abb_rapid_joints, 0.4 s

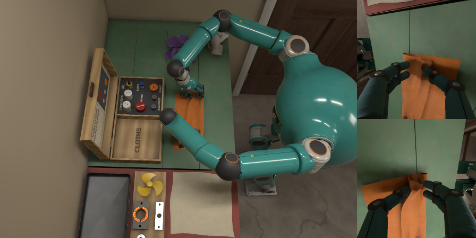R joints 121 53 -86 82 118 -97 -125, 497 -125 795, -42 -1 -91, -91 0 42, 26, tips 0 -22 145, 12 21 147, -12 21 146. L joints 130 46 -100 74 -52 91 49, 516 96 795, -43 0 -90, 90 0 -43, 26, tips 0 22 145, 12 -21 147, -12 -21 146. Torso joints 311. Base. Camera 614 646 2126, -3 -44 -90, -100 -2 4
T_ROB_R: MoveAbsJ [120.9,53.2,-85.7,82.4,117.8,-96.8,-125.2], vmax, fine, tool0;
T_ROB_R: g_MoveTo 26.1;
T_ROB_R: Set_thumb [0.0,-22.2,145.3];
T_ROB_R: Set_index [11.5,21.0,146.6];
T_ROB_R: Set_middle [-11.5,21.0,146.4];
T_ROB_L: MoveAbsJ [129.9,46.2,-100.5,73.6,-52.4,91.4,48.8], vmax, fine, tool0;
T_ROB_L: g_MoveTo 26.3;
T_ROB_L: Set_thumb [0.0,22.3,145.3];
T_ROB_L: Set_index [11.5,-21.1,146.6];
T_ROB_L: Set_middle [-11.5,-21.2,146.4];
Set_torso [310.6];
Set_base [0.0,0.0,0.0];

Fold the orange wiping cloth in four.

T_ROB_R: MoveAbsJ [121.8,51.9,-85.1,78.1,117.7,-99.1,-127.3], vmax, fine, tool0;
T_ROB_R: g_MoveTo 34.5;
T_ROB_R: Set_thumb [0.0,-26.2,145.3];
T_ROB_R: Set_index [11.5,24.9,146.6];
T_ROB_R: Set_middle [-11.5,24.9,146.4];
T_ROB_L: MoveAbsJ [130.3,44.7,-100.0,68.4,-52.1,94.1,46.3], vmax, fine, tool0;
T_ROB_L: g_MoveTo 34.7;
T_ROB_L: Set_thumb [0.0,26.3,145.3];
T_ROB_L: Set_index [11.5,-25.1,146.6];
T_ROB_L: Set_middle [-11.5,-25.2,146.4];
